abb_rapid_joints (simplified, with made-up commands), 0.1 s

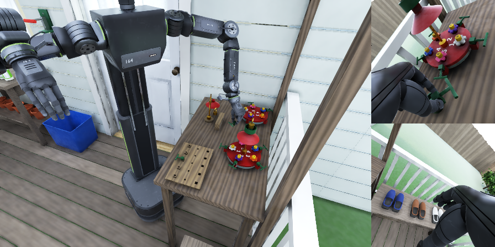R joints 142 98 -115 125 88 -81 19, 402 -379 505, 0 0 -100, 99 17 0, 81, tips 13 -10 103, 18 89 104, 3 90 105, -11 90 102, -24 88 86. L joints 66 72 -121 98 3 -20 93, 414 378 97, -4 -2 -100, -100 9 4, 3, tips 12 -28 105, 13 -50 105, 6 -37 52, -9 -36 47, -18 -35 43. Torso joints 933. Base. Camera 930 -370 774, -62 47 -62, 61 79 0
T_ROB_R: MoveAbsJ [142.4,98.2,-115.2,125.0,88.1,-80.9,19.1], v10, fine, tool0;
T_ROB_R: g_MoveTo 80.6;
T_ROB_R: Set_thumb [12.6,-10.4,103.3];
T_ROB_R: Set_index [17.7,89.1,104.2];
T_ROB_R: Set_middle [3.3,89.7,105.3];
T_ROB_R: Set_ring [-10.5,90.0,102.2];
T_ROB_R: Set_little [-23.7,87.9,85.7];
T_ROB_L: MoveAbsJ [65.5,71.9,-120.6,98.5,2.9,-20.1,93.0], v10, fine, tool0;
T_ROB_L: g_MoveTo 2.9;
T_ROB_L: Set_thumb [12.3,-28.4,104.6];
T_ROB_L: Set_index [13.1,-50.4,105.1];
T_ROB_L: Set_middle [5.6,-37.5,52.4];
T_ROB_L: Set_ring [-8.5,-35.6,46.7];
T_ROB_L: Set_little [-18.3,-35.2,42.8];
Set_torso [933.1];
Set_base [0.0,0.0,0.0];

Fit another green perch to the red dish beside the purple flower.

T_ROB_R: Set_thumb [12.5,-10.3,103.3];
T_ROB_R: Set_index [17.8,89.0,104.3];
T_ROB_R: Set_ring [-10.6,89.9,102.2];
T_ROB_L: MoveAbsJ [59.9,76.6,-114.7,92.7,-2.9,-16.1,101.7], v400, fine, tool0;
T_ROB_L: g_MoveTo 0.0;
T_ROB_L: Set_thumb [12.9,-37.6,102.3];
T_ROB_L: Set_index [14.1,-41.6,102.2];
T_ROB_L: Set_middle [5.6,-37.5,52.3];
T_ROB_L: Set_ring [-8.6,-35.8,46.4];
T_ROB_L: Set_little [-17.9,-35.2,42.8];
Set_base [0.0,0.1,0.0];
